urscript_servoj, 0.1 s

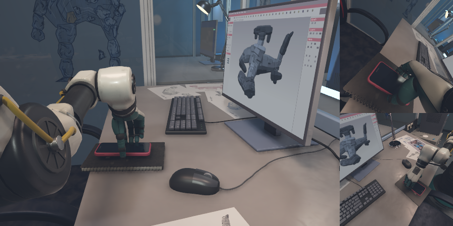R joints 26 16 72 13 -59 2, 583 -369 36, 1 0 -100, 99 -12 1, 69, tips 15 8 125, 21 92 128, 4 91 125, -12 91 121, -27 91 109. Torso joints 357. Camera -91 -410 342, 95 -12 -30, -13 -99 -3
servoj([0.4559, 0.2815, 1.2609, 0.2299, -1.0379, 0.0367])
rq_move(72)
set_thumb([0.015, 0.008, 0.125])
set_index([0.021, 0.092, 0.128])
set_middle([0.004, 0.091, 0.125])
set_ring([-0.012, 0.091, 0.121])
set_little([-0.027, 0.091, 0.109])
set_torso([0.357])

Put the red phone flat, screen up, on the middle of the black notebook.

servoj([0.4512, 0.2800, 1.2515, 0.2295, -1.0233, 0.0352])
rq_move(112)
set_thumb([0.013, 0.035, 0.121])
set_index([0.021, 0.085, 0.129])
set_middle([0.004, 0.077, 0.124])
set_ring([-0.012, 0.084, 0.122])
set_little([-0.027, 0.092, 0.109])
